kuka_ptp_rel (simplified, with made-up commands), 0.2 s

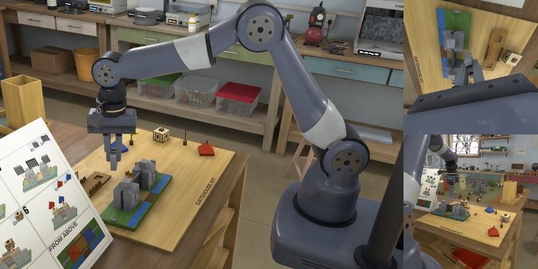R joints -19 45 61 0 74 -99, 583 176 136, 0 0 -100, 89 46 0, 13. Torso joints 487. Base. Camera 119 879 622, 29 -85 -45, -93 -35 7

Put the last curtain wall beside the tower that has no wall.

PTP_REL {A1 -2.96, A2 -1.69, A3 1.03, A4 0.29, A5 0.90, A6 10.67}
GRIP(8.6)
